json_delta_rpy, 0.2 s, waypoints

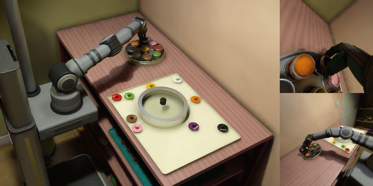R 648 312 48, 13 2 -99, 65 76 10, 40, tips 13 14 104, 17 65 105, 3 69 105. Base. Camera -244 -1098 1141, 40 62 -67, 86 -50 5

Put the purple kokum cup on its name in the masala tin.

{"arm": {"position": {"x": -0.6, "y": -0.1, "z": -11.6}, "rotation": {"roll": 0.4, "pitch": 0.0, "yaw": -0.3}, "grip": 0.32, "thumb": {"thumb_x": 0.0, "thumb_y": 9.4, "thumb_z": -1.5}, "index": {"index_x": 0.0, "index_y": -4.5, "index_z": -1.0}, "middle": {"middle_x": 0.0, "middle_y": -4.5, "middle_z": -1.0}}, "base": {"forward": 0.6, "left": 0.7, "turn_left": 0.0}}
